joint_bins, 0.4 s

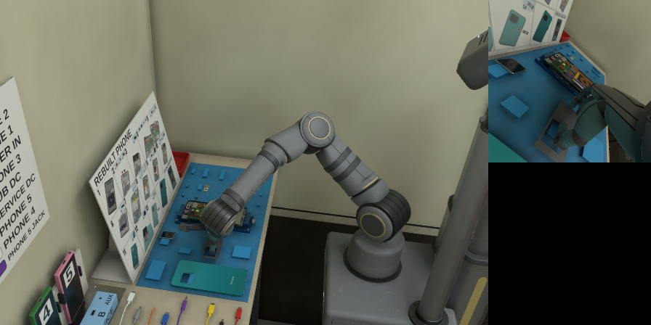R joints 32 50 72 103 104 -97 -26, 468 46 12, 12 0 -99, -2 -100 0, 20, tips 13 16 91, 14 60 92, 5 37 59. Torso joints 417. Base. Camera 265 979 928, 12 -81 -57, -99 -16 3

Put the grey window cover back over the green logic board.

148 123 136 117 123 128 101 53 128 128 128 128 128 128 128 128 127 128 128 128 128
